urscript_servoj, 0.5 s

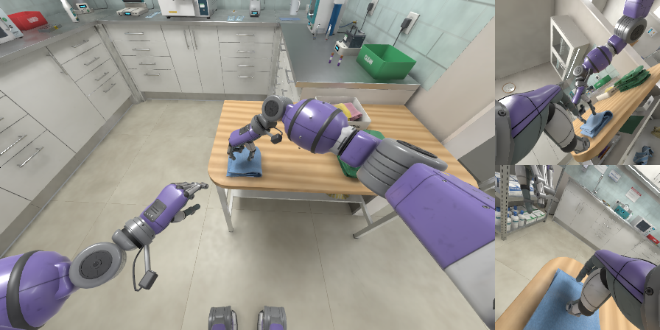R joints 89 19 -71 68 90 -62 -48, 553 22 857, 0 1 -100, 7 100 1, 26, tips 15 18 125, 15 74 125, 6 43 74, -10 40 66. L joints 13 72 -41 136 -73 -27 116, 371 129 903, 58 -41 -71, -58 40 -71, 32, tips 15 -15 124, 15 -79 126, 6 -44 74, -10 -40 66. Torso joints 434. Base. Head 0 52. Camera 161 0 1310, 62 0 -78, 0 -100 0
servoj([1.5512, 0.3376, -1.2411, 1.1952, 1.5725, -1.0797, -0.8406]) # right
rq_move(185) # right
set_thumb([0.015, 0.018, 0.125]) # right
set_index([0.015, 0.074, 0.125]) # right
set_middle([0.006, 0.043, 0.074]) # right
set_ring([-0.010, 0.040, 0.066]) # right
servoj([0.2278, 1.2624, -0.7124, 2.3750, -1.2815, -0.4730, 2.0292]) # left
rq_move(171) # left
set_thumb([0.015, -0.015, 0.124]) # left
set_index([0.015, -0.079, 0.126]) # left
set_middle([0.006, -0.044, 0.074]) # left
set_ring([-0.010, -0.040, 0.066]) # left
set_torso([0.434])
set_base([0.000, 0.000, 0.0000])
set_head([-0.0016, 0.9019])

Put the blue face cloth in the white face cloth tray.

servoj([1.5154, 0.3128, -1.2416, 1.1376, 1.5657, -1.0561, -0.8973]) # right
rq_move(195) # right
set_thumb([0.015, 0.020, 0.125]) # right
set_index([0.015, 0.073, 0.125]) # right
set_middle([0.006, 0.044, 0.074]) # right
set_middle([0.006, -0.043, 0.074]) # left
set_ring([-0.010, -0.040, 0.065]) # left
